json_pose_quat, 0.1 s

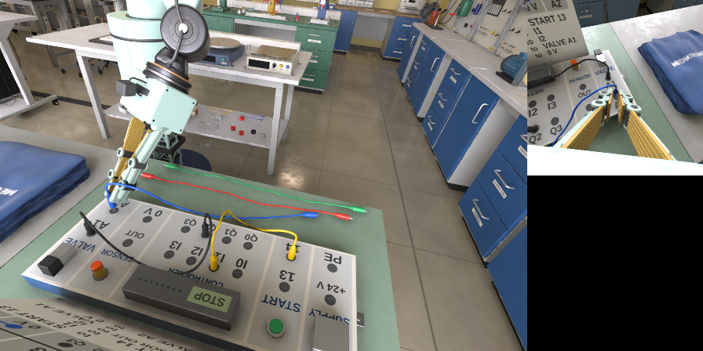R 436 -816 887, -28 -51 -81, -87 50 -1, 11. Camera 808 -1166 1279, -15 78 -61, 97 25 8
{"arm": {"position": [0.436, -0.816, 0.887], "rotation": [0.262, 0.475, -0.825, 0.158], "gripper": 0.011}}

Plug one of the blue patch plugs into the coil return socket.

{"arm": {"position": [0.436, -0.817, 0.887], "rotation": [0.262, 0.476, -0.824, 0.159], "gripper": 0.000}}
